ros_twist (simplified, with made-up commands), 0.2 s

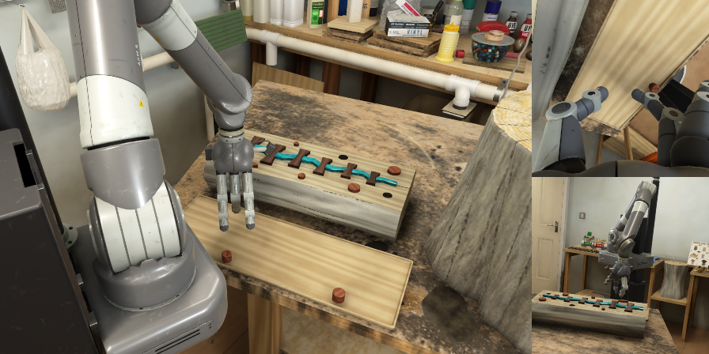R 361 284 117, -1 -5 -100, -44 -90 5, 40, tips 0 -33 176, 30 125 157, 0 30 178, -30 123 159. Base. Camera -34 -510 794, 43 70 -57, 85 -52 0

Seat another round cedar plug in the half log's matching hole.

twist: {linear: {x: -0.145, y: -0.159, z: -0.093}, angular: {x: 0.01, y: 0.01, z: 0.69}}
gripper: {position: 0.040}
thumb: {thumb_x: 0.000, thumb_y: 0.000, thumb_z: 0.000}
index: {index_x: 0.000, index_y: 0.000, index_z: 0.000}
middle: {middle_x: 0.000, middle_y: 0.000, middle_z: 0.000}
ring: {ring_x: 0.000, ring_y: 0.000, ring_z: 0.000}
cmd_vel: {linear: {x: 0.000, y: 0.000}, angular: {z: 0.00}}
